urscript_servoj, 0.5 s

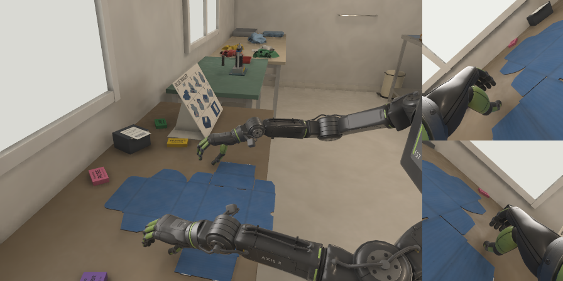R joints 54 30 -45 64 41 -32 12, 735 -233 835, 44 10 -89, 87 19 45, 40, tips 15 19 124, 21 74 126, 4 75 125, -12 75 122, -28 77 109. L joints 62 27 -53 49 67 -26 -11, 761 228 838, 43 -14 -89, -85 28 -46, 40, tips 15 -20 124, 21 -74 126, 4 -75 125, -12 -75 122, -28 -77 109. Torso joints 342. Base. Camera 530 797 1435, 16 -88 -44, -98 -18 0
servoj([0.9426, 0.5272, -0.7827, 1.1093, 0.7124, -0.5611, 0.2122]) # right
rq_move(149) # right
set_thumb([0.015, 0.019, 0.124]) # right
set_index([0.021, 0.074, 0.126]) # right
set_middle([0.004, 0.075, 0.125]) # right
set_ring([-0.012, 0.075, 0.122]) # right
set_little([-0.028, 0.077, 0.109]) # right
servoj([1.0907, 0.4792, -0.9291, 0.8543, 1.1636, -0.4581, -0.1899]) # left
rq_move(150) # left
set_thumb([0.015, -0.020, 0.124]) # left
set_index([0.021, -0.074, 0.126]) # left
set_middle([0.004, -0.075, 0.125]) # left
set_ring([-0.012, -0.075, 0.122]) # left
set_little([-0.028, -0.077, 0.109]) # left
set_torso([0.342])
set_base([0.000, 0.000, 0.0000])

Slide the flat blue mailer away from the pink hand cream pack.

servoj([0.9303, 0.5194, -0.7840, 1.0922, 0.7090, -0.5387, 0.2068]) # right
rq_move(148) # right
set_thumb([0.015, 0.019, 0.125]) # right
set_index([0.021, 0.075, 0.126]) # right
set_middle([0.004, 0.074, 0.125]) # right
servoj([1.0782, 0.4675, -0.9260, 0.8316, 1.1815, -0.4390, -0.2210]) # left
rq_move(149) # left
set_thumb([0.015, -0.019, 0.124]) # left
set_base([0.000, 0.000, -0.0002])
